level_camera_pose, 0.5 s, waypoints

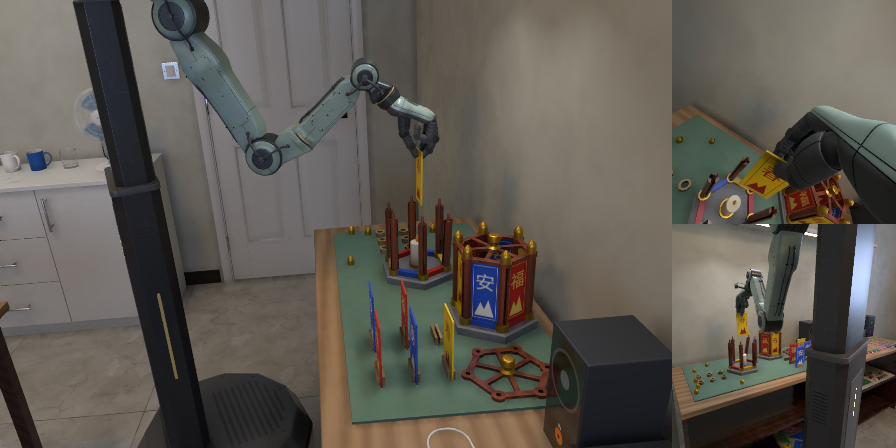R 200 399 1454, 8 100 4, 100 -8 3, 0, tips 20 46 148, 32 63 150, 9 63 150, -14 51 67. Base. Camera 774, -3 38 92, 100 7 0
R550600614508600504600492503000t500500500i500500500m500500500r500500500 B500500500

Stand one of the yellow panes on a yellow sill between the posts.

R530600613508599510600492503000t503523491i497489496m498489494
